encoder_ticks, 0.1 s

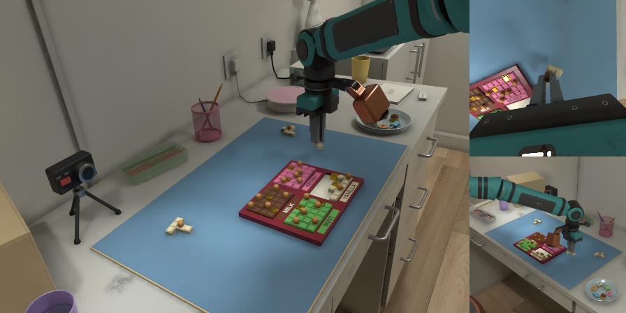R joints 29 14 98 0 68 157, 687 -342 67, 0 0 -100, -9 -100 0, 10. Camera 261 430 527, 59 -64 -50, -77 -64 -9
2374,2203,3166,2049,2820,3829,10

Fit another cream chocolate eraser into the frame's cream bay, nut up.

2345,2147,3232,2049,2811,3686,0
